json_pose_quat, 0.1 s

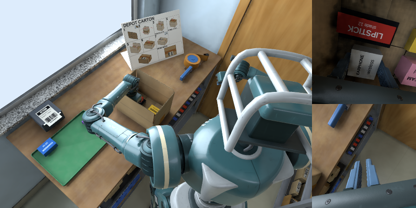R 487 -208 220, 39 -2 -92, -2 -100 2, 12. L 510 265 39, 0 -1 -100, -69 -73 1, 55. Base. Camera -160 312 1038, 55 -16 -82, -15 -98 9
{"right": {"position": [0.487, -0.208, 0.220], "rotation": [0.011, 0.979, -0.006, 0.201], "gripper": 0.012}, "left": {"position": [0.510, 0.265, 0.039], "rotation": [0.004, 0.929, -0.371, -0.001], "gripper": 0.055}, "base": [0.000, 0.000, 0.000]}

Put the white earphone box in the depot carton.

{"left": {"position": [0.509, 0.265, 0.029], "rotation": [0.000, 0.928, -0.371, -0.002], "gripper": 0.066}}
